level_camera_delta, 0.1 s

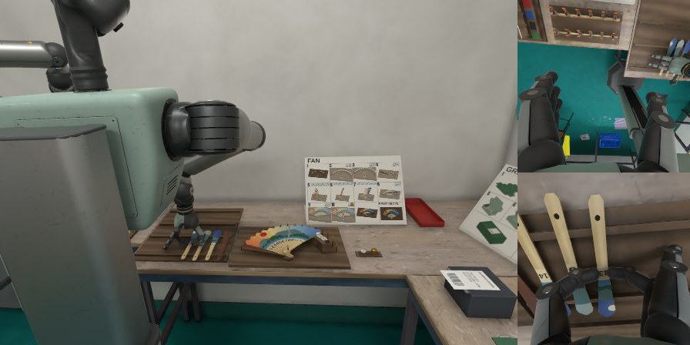R -300 623 952, -2 100 1, -100 -2 9, 9, tips 0 -15 129, 23 92 138, 0 12 130, -23 89 140. L -660 216 996, 0 100 -1, 100 0 -10, 126, tips 0 76 145, 23 -74 147, 0 -74 147, -23 -74 147. Base. Camera 632, -2 33 94, 100 5 0

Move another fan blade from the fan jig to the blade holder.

R500505500500500500491t500502499i500503497m500496498r500500499 L500500500500500500500 B500500500
